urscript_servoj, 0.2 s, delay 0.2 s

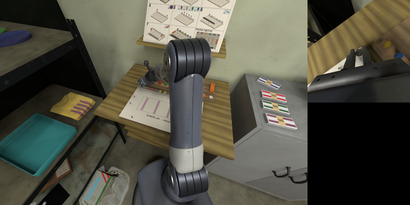R joints 6 36 88 58 31 98, 646 39 75, 60 37 -71, 53 -85 0, 21. Torso joints 379. Base. Camera 16 131 601, 63 -18 -76, -28 -96 0
servoj([0.0994, 0.6318, 1.5296, 1.0083, 0.5364, 1.7017])
rq_move(207)
set_torso([0.379])
set_base([0.000, 0.000, 0.0000])

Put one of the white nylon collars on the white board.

servoj([0.0988, 0.6608, 1.5394, 1.0669, 0.5157, 1.6343])
rq_move(255)
